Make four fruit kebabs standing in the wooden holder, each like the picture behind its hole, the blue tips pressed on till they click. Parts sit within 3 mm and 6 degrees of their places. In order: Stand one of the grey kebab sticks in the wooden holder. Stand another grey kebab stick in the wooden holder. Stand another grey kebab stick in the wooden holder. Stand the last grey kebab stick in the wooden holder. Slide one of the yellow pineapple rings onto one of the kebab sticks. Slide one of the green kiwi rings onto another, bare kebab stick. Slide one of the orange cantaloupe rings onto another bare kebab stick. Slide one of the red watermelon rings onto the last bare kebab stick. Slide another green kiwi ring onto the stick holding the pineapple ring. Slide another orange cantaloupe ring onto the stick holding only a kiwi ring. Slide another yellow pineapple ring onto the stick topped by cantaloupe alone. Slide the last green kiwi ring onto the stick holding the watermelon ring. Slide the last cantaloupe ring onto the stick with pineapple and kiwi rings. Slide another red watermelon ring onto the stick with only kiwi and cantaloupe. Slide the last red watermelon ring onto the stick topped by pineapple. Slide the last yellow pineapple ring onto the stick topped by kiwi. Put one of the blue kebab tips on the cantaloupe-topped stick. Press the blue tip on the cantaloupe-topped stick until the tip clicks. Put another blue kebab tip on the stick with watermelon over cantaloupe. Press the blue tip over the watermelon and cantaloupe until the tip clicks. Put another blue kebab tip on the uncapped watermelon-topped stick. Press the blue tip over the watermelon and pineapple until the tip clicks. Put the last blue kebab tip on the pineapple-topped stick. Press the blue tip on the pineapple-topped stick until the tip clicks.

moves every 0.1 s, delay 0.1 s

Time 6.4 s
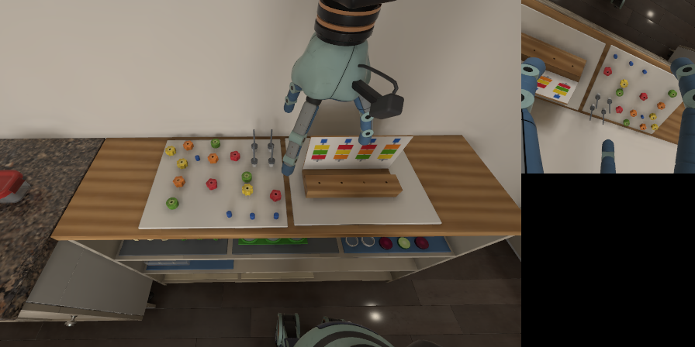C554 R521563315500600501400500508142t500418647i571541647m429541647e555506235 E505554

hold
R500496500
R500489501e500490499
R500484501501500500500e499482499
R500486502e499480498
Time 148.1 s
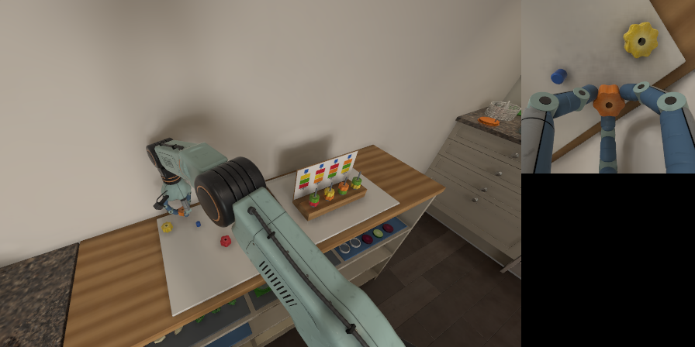C540 R431647383500600500429500571029t500479646i520512646m481511646e490561320 E473539

R544470494500495500500
R547474495500494499500
R549478496499494499500
R550480497499494500500
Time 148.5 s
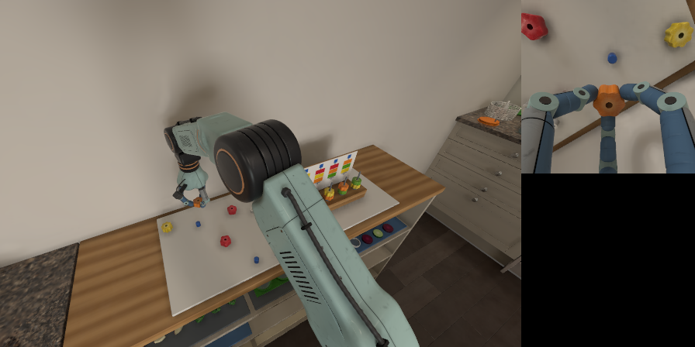C540 R451635381500600501424499564029t500479646i520512646m481511646e503543315 E473539

R551481498500494500500
R551484499500494499500
R552485500499493499500
R552486502499493499500
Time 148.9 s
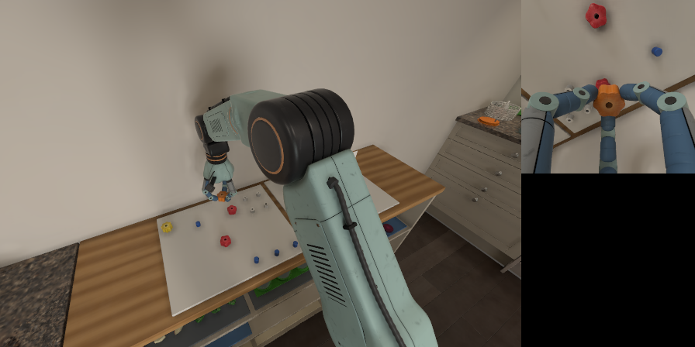C540 R473627380499600500418499557029t500479646i520512646m481511646e515532309 E473539

R552487503500493499500
R553487504500493499500
R552488504500493500500
R552489506500493500500
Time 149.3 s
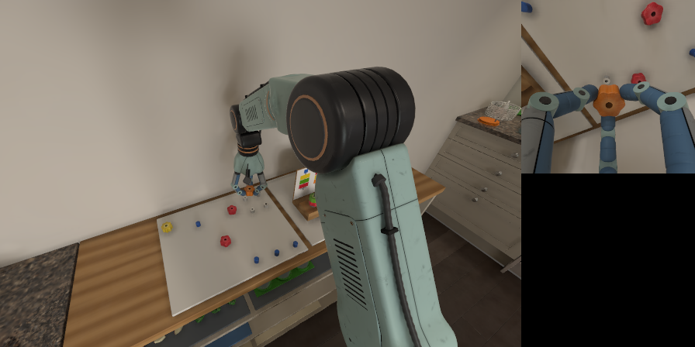C540 R493622381500600500413500549029t500479646i520512646m481511646e523527306 E473539

R552490507500493499500
R551491508500493499500
R552491509500493499500
R552492510500493499500
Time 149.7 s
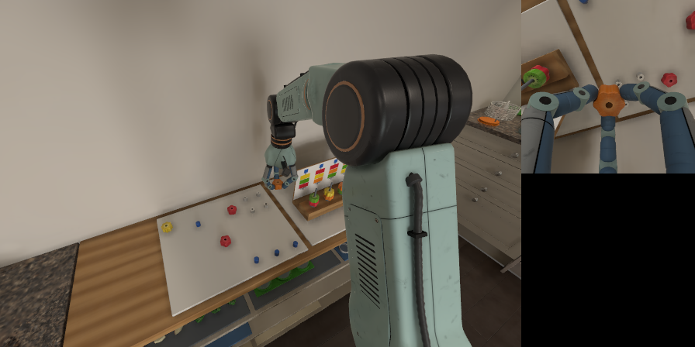C540 R519617384499600500407499538029t500479646i520512646m481511646e534524304 E473539

R552492512500493500500
R552493514500493500500
R551494514500494499500
R551494516500494499500
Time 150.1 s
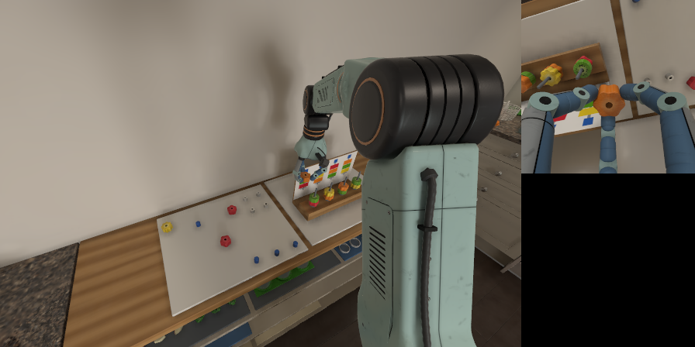C540 R542614389499600500404499528029t500479646i520512646m481511646e542526307 E473539

R550494517500494499500
R550496518500494499500
R549497520500494500500
R549498522501494500500
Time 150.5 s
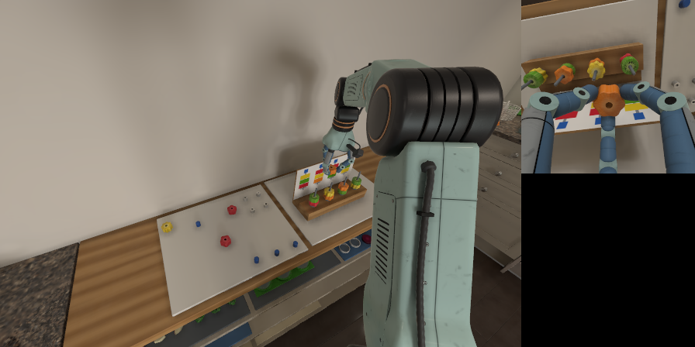C540 R565612397500600499402500519029t500479646i520512646m481511646e551531315 E473539

R549499523501494499500
R548501524500495499500
R544504525500495500500
R538508524500496500500
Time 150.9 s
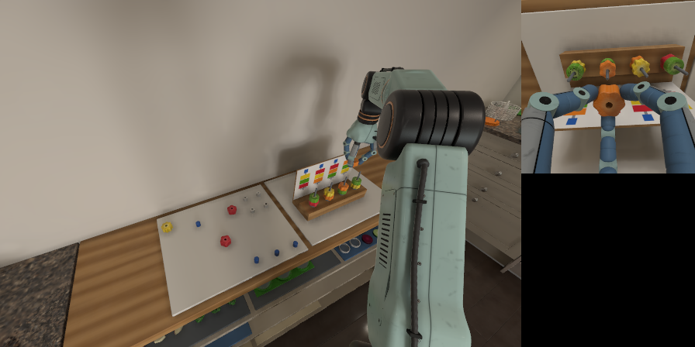C540 R586611407500600499401500510029t500479646i520512646m481511646e562544326 E473539

R527511518501497499500
R514511510501498499500
R506507505
R502504502
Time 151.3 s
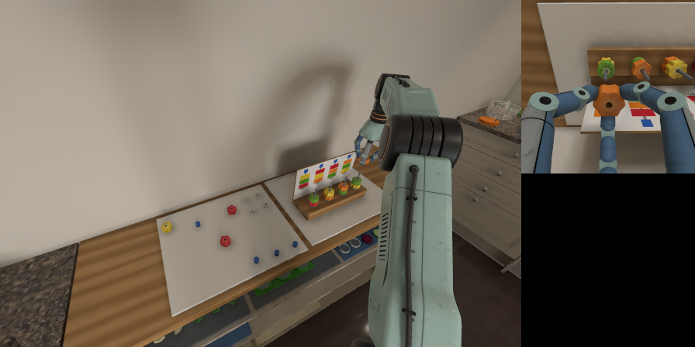C540 R596616413500600500400500506029t500479646i520512646m481511646e567553332 E473539

hold
hold
hold
R499509500
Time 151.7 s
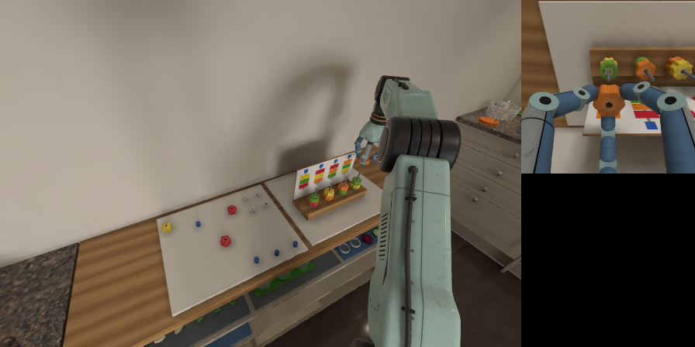C540 R596616414500600500400500506029t500479646i520512646m481511646e567553332 E473539

R500518500
R500521500
R500520500
R500519500m509493496
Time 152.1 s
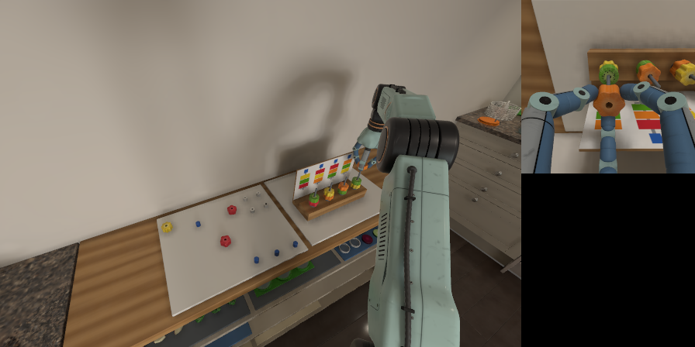C540 R596624414500600500400500506029t500479646i520512646m481511646e567554332 E473539

R500518500
R500518500
R500520500
R500519500
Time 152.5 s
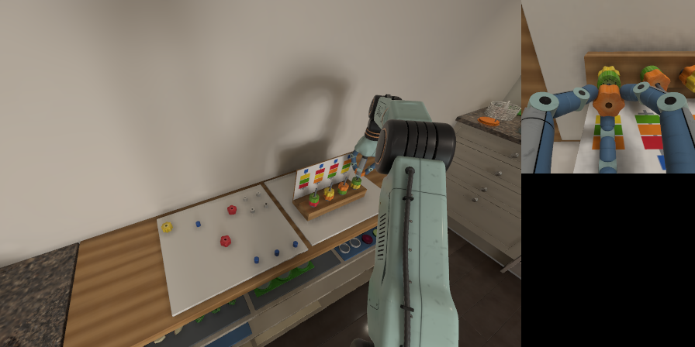C540 R596632414500600500400500506029t500479646i520512646m480510646e567555333 E473539

R500516499
R500509500
R500503500
hold
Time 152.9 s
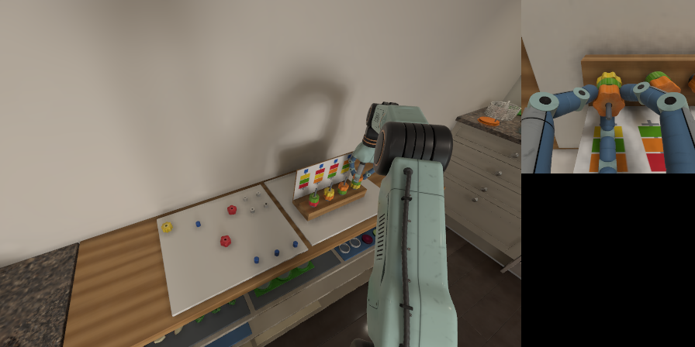C540 R596637414500600500400500506029t500479646i520512646m480510646e567556334 E473539

hold
R500499500t500506498i493496497m508496497
Rt500502499i497499499m503499499
R500499500t500499500i501501500m499500500
R500497500t500497500i503502500m497501500
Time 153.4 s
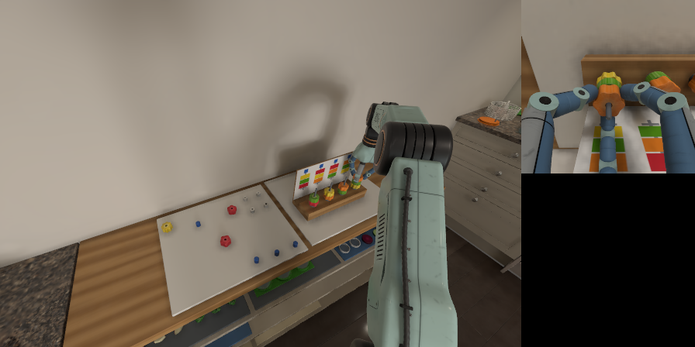C540 R596637414500600500400500506031t500478646i521512646m480511647e567556334 E473539

R500492500t500495500i504502500m496502500
R499484499t500494500i505502500m495503500
R497469497i503501500
R493456493m498502500
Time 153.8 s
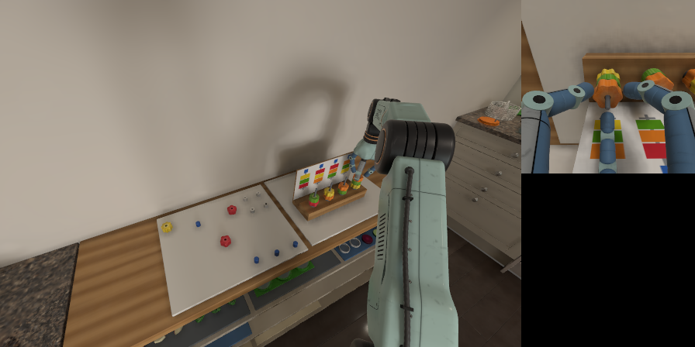C540 R595629413500600500400500506042t500471646i525515646m475514647e566554332 E473539

R483456484
R471464476i500500501
R462475472
R456485472
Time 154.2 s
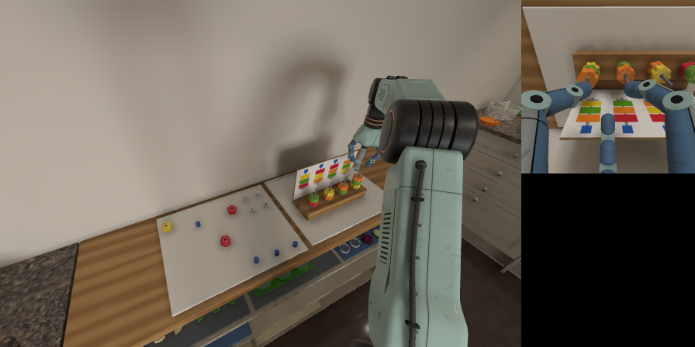C540 R584614404501600501400500506043t500471646i526515647m474515647e559538322 E473539

R454493474
R451497476
R450501479
R449504481
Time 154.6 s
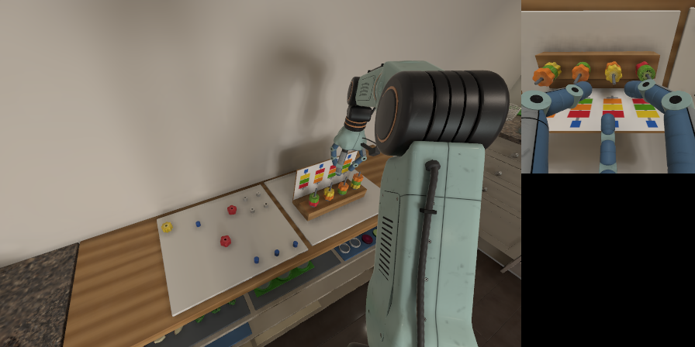C540 R563612393501600501400501506043t500471646i526515647m474515647e548528311 E473539

R449507484
R448508486
R448510489
R447510491
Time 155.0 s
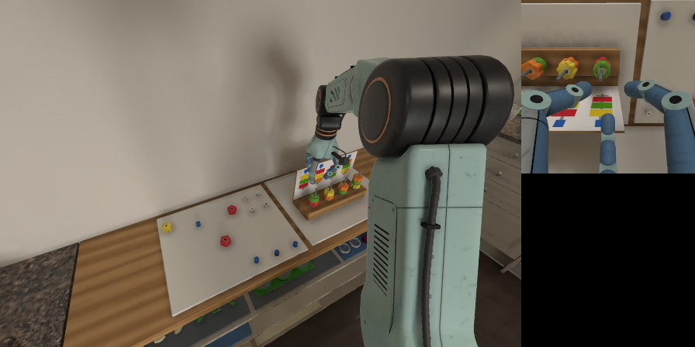C540 R540616387501600501400501506043t500471646i526515647m474515647e540524305 E473539

R448512493
R447513495
R448515498
R448516500
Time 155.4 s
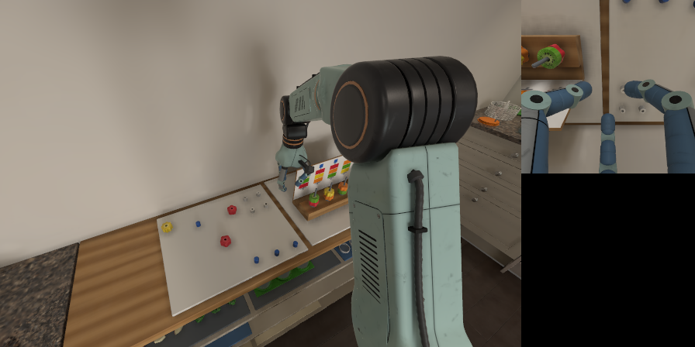C540 R517621385501600500400501506043t500471646i526515647m474515647e532526307 E473539

R448517501
R450518503
R451520505
R451522507
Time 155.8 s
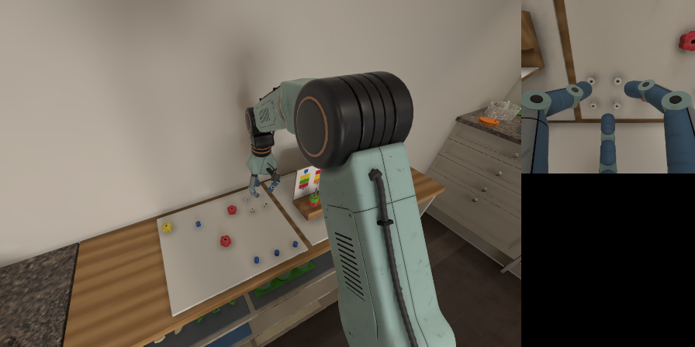C540 R495629386500600500400500506043t500471646i526515647m474515647e522532312 E473539

R452525508
R455528509
R464529508
R473530507
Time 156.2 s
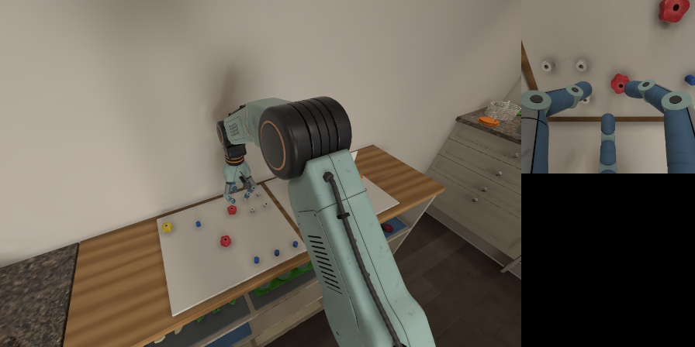C540 R476641390500600500400500506043t500471646i526515647m474515647e512543320 E473539

R485524504
R494516502
R499507500
R500502500500500500500
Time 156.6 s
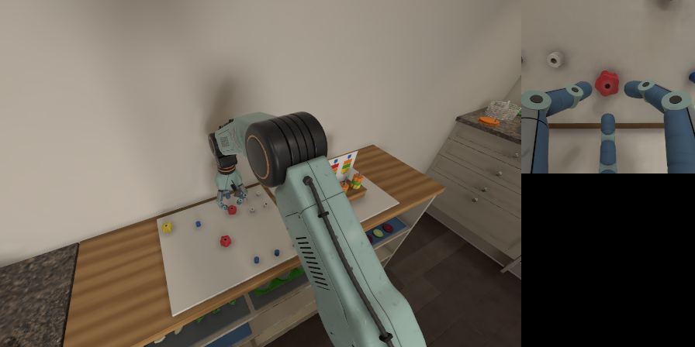C540 R471649391500600500400500506043t500471646i526515647m474515647e508548323 E473539

hold
hold
R500506500
R500513501
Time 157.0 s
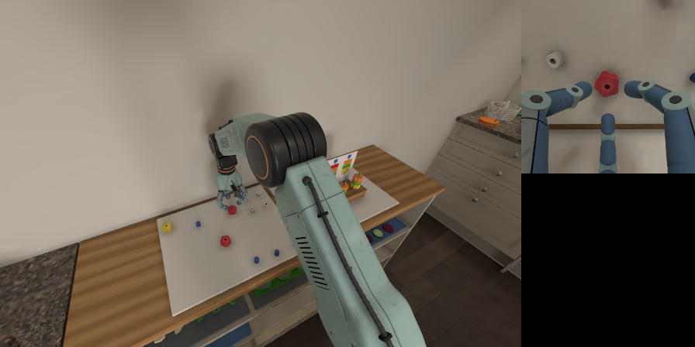C540 R471650391500600500400500506043t500471646i526515647m474515647e508549323 E473539

R500519501
R500520501
R501517500
R501512500
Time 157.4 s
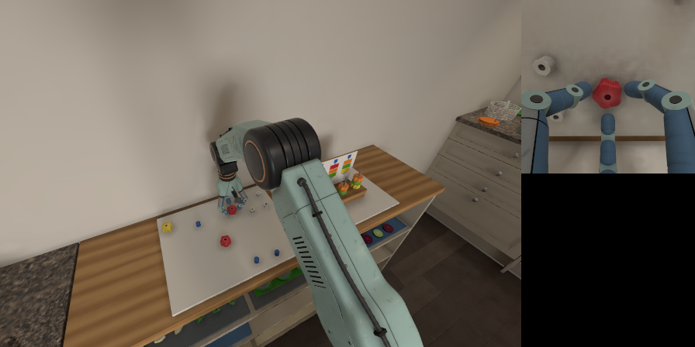C540 R471658392500600500400500506043t500471646i526515647m474515647e507552325 E473539

R500506500
hold
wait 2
Rt500504500i495497500m505498500
hold
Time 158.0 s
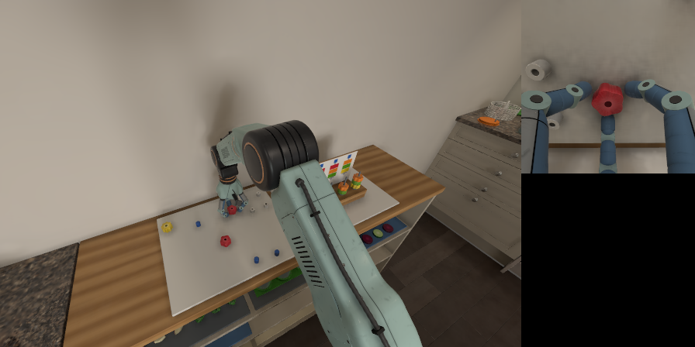C540 R471659392500600500400500506043t500471646i526515647m474515647e507553326 E473539

Rt500504500i495497500m505497500
Rt500504500i495497500m504497500
Rt500504500i495497500m504497500
Rt500499500i499499499m505497500
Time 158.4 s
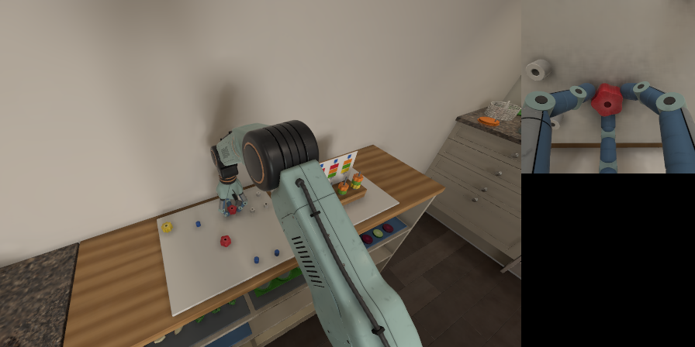C540 R471659392500600500400500506032t500475647i520512647m480512647e507553326 E473539

Rt500503499i495497497m504498498
Rt500506497i491495495m508496496
Rt500507497
hold
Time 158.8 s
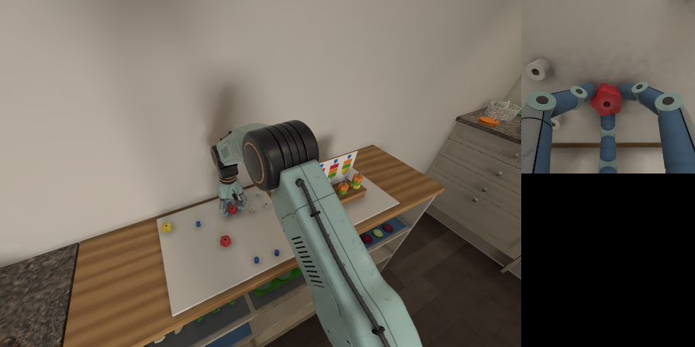C540 R471659392500600500400500506029t500476646i519511646m481511647e507553326 E473539

R501496499t500506498i492495497
R502489499m507496497
R510479497
R522469492
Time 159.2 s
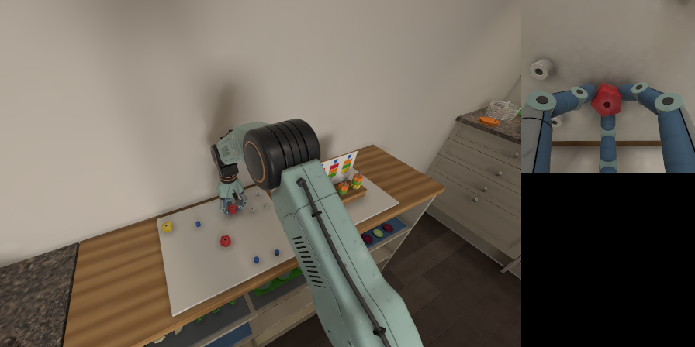C540 R472656391500600500400500506029t500476646i519511646m481511646e509550324 E473539

R534465489
R541469488
R544474489t500507498i491495496m509495496
R545476490t500508497i490494495m510494495
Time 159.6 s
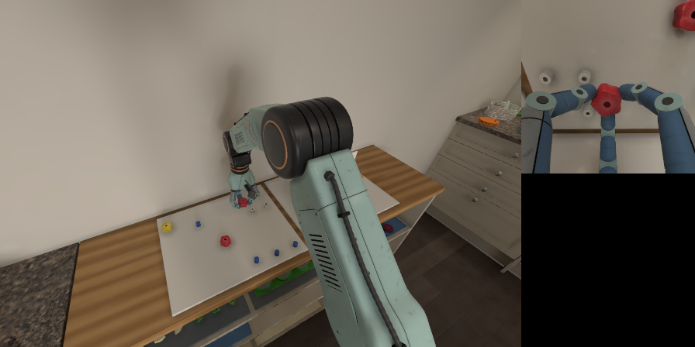C540 R487642387500600501400500506029t500476646i519511646m481511646e519536316 E473539

R546477492i489494495
R547479494
R549480496
R549480497
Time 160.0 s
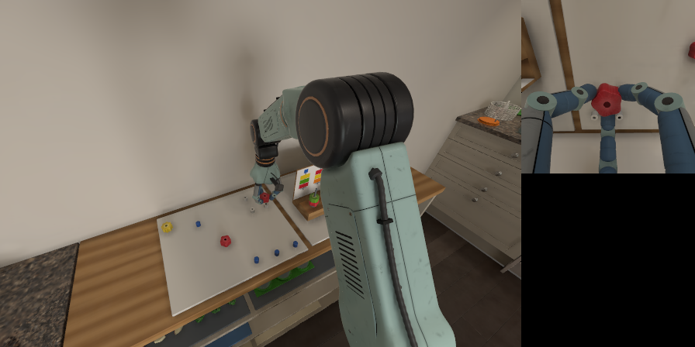C540 R508633383500600500400500506028t500477646i519511646m482510646e529528309 E473539

R549481499
R548482502
R550483505t500507497i491495496m508495496
R549484507t500506498i492495497m507496497
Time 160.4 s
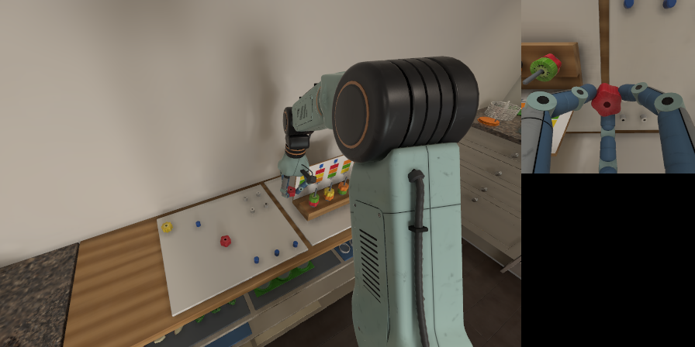C540 R530624383500600500400500506028t500477646i519511646m482510646e537524305 E473539

R549484510t500505498i493496497
R549484512t500506498i492495497m508495496
R548486516t500505498i493495497m507496497
R547488519500500500500t500506498i492495497m508495497
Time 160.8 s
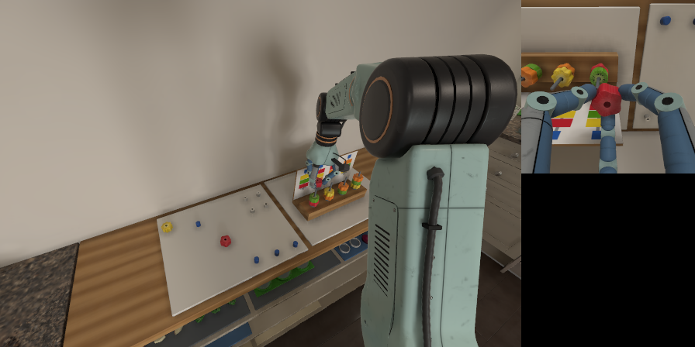C540 R551617388500600500400500506028t500476646i519511646m481511646e545526308 E473539

R546489522t500507497i490494496m509494496
R545491526t500507498i491495497m508495497
R540496527t500508497i490495496m509495496
R534502528i490494495m510494495
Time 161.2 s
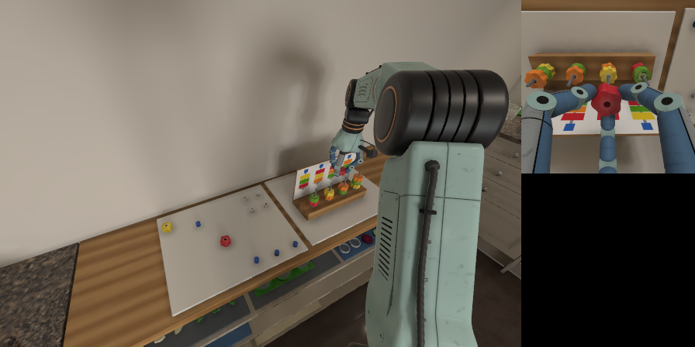C540 R571613398499600500400499506028t500476646i519510647m481510646e553533317 E473539

R524507522
R513510512t500508497
R504508505t500507497i492495496m508495496
Rt500506498i494496497m507496497
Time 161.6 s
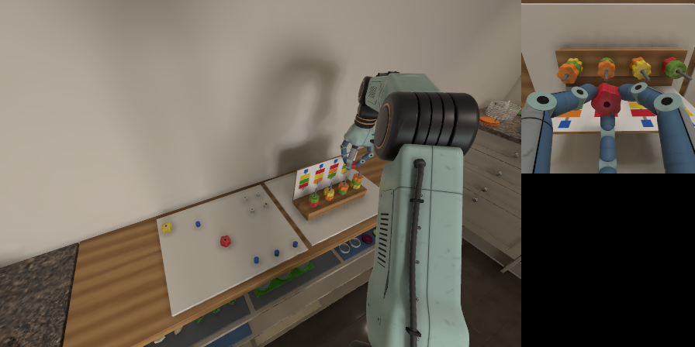C540 R580616405500600499400500506028t500477646i519510646m481510646e557540323 E473539

hold
R500500500
hold
R499505500
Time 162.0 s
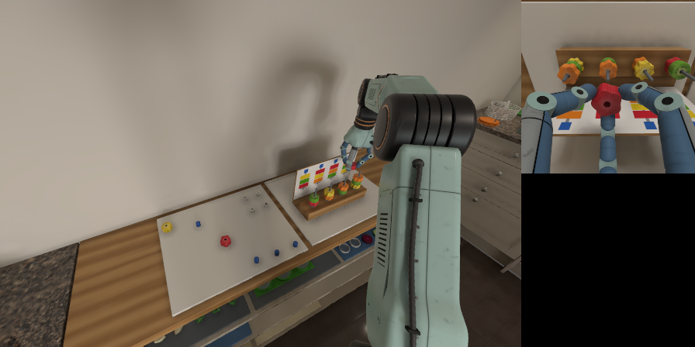C540 R580616406500600500400500506029t500476646i519510646m481510646e557540323 E473539

R498513500
R498520500
R499522500
R500520500
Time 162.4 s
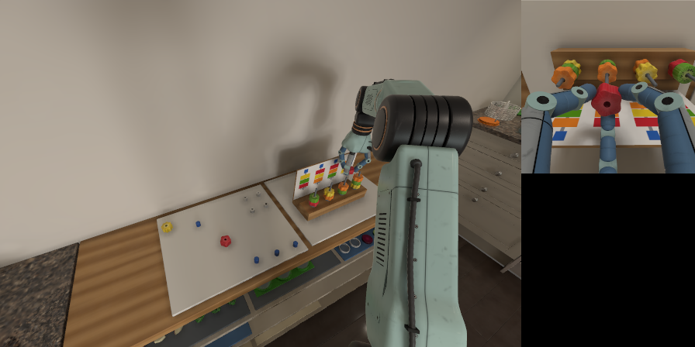C540 R580624406500600500400500506029t500476646i519510646m481510646e557541325 E473539

R500517500
R500517500
R500520499
R500520499
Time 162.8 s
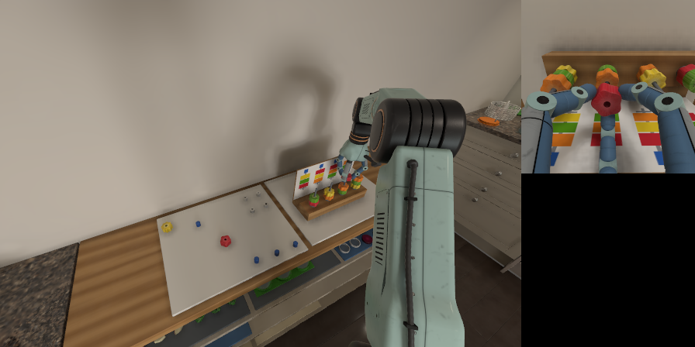C540 R580632406500600500400500506029t500476646i519510646m481510646e558543326 E473539

R500518500
R500512500
R500506500
hold
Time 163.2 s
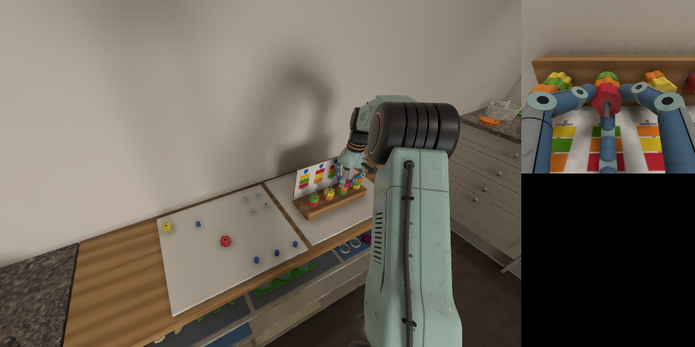C540 R580637406500600500400500506029t500476646i519510646m481510646e558545327 E473539

hold
R500499500t500505498i495497498m505497498
Rt500502499i498499499m502499499
R500499500t500499500i501501500m499501500
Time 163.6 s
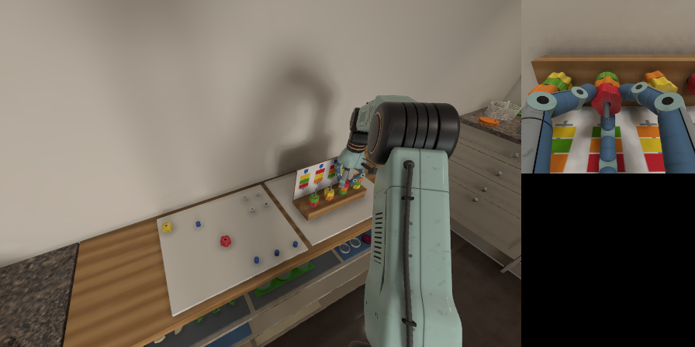C540 R580637406500600500400500506029t500476646i519511647m481511646e558544327 E473539

R500498500t500497500i503501500m497501500
R500492500t500495500i504502500m496502500
R500484500t500494500i506503500m494503500
R499469499t500497500i504503500m496503500
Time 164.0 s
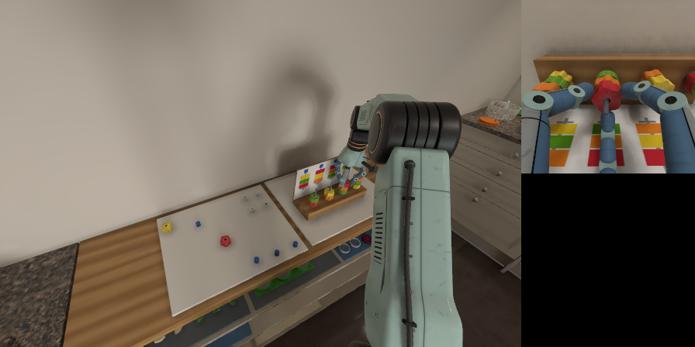C540 R580634406500600500400500506039t500471646i523513647m477513646e558543326 E473539

R495457496
R483462486t500501500m499501500
R469475476
R461489471
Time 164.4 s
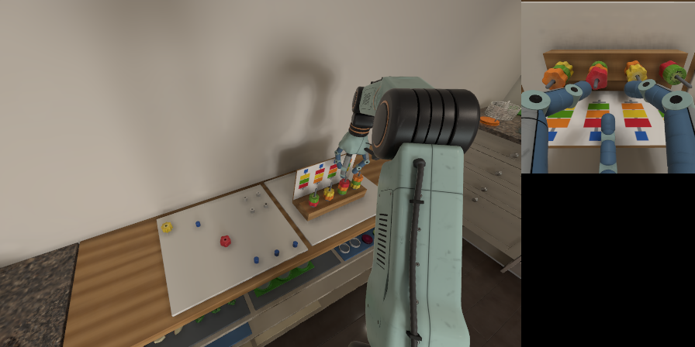C540 R572619400500600500400500506043t500470646i526515647m475515646e553534318 E473539

R457498471
R456504472
R456507473
R455509474
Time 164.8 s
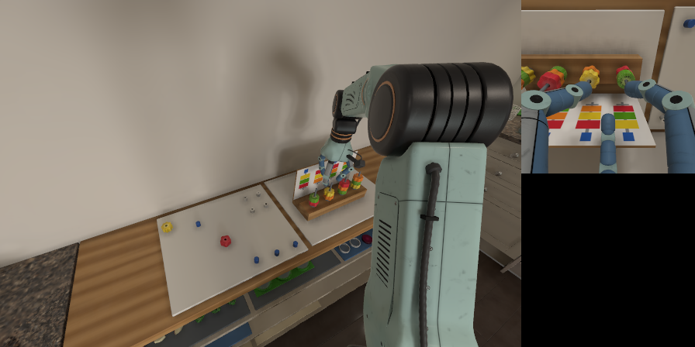C540 R556619389500600500400500506043t500471646i526515647m475515646e546527309 E473539

R455510475
R455512476
R455513477
R454513478
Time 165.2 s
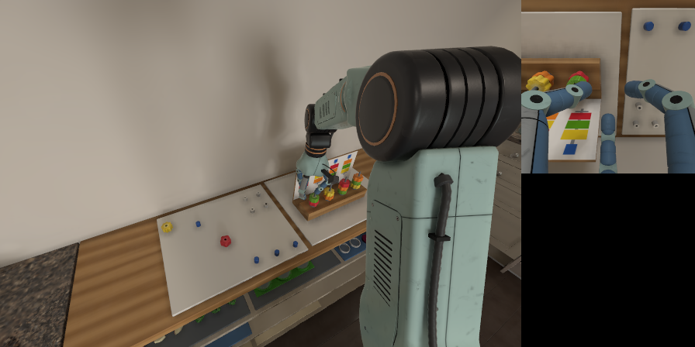C540 R533625377500600500400500506043t500471646i526515647m475515646e538522300 E473539

R454514479
R453515480
R454515482
R454515483
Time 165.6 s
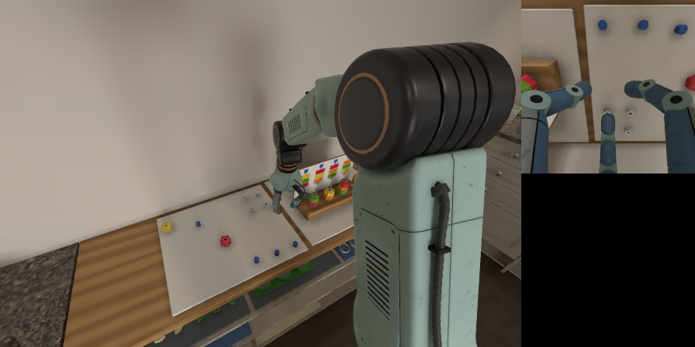C540 R513631368500600500400500506043t500471646i526515647m475515646e531521298 E473539

R453516483
R452517485500500500500
R452517486
R452518487
